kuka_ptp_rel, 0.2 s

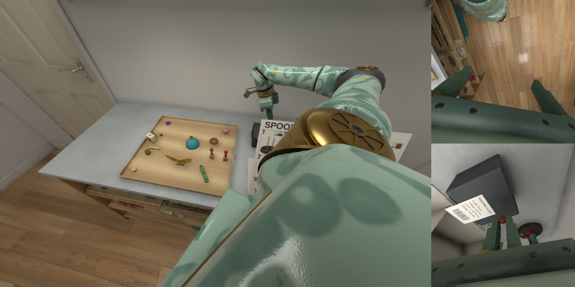R joints 107 104 -111 93 -148 126 -72, 211 -653 130, -39 -11 -91, 30 -95 -1, 12. L joints 141 62 -111 127 154 -114 100, 349 264 326, 0 0 -100, 0 100 0, 110. Torso joints 336. Base. Head -55 48. Camera 112 -65 550, 38 -55 -74, -82 -57 0

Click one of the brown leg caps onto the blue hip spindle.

R: PTP_REL {A1 -5.27, A2 2.22, A3 4.17, A4 -7.40, A5 2.50, A6 -4.11, A7 -5.12}
R: GRIP(0.2)
L: PTP_REL {A1 -0.11, A2 0.03, A3 0.02, A4 0.03, A5 -0.09, A6 0.03, A7 -0.02}
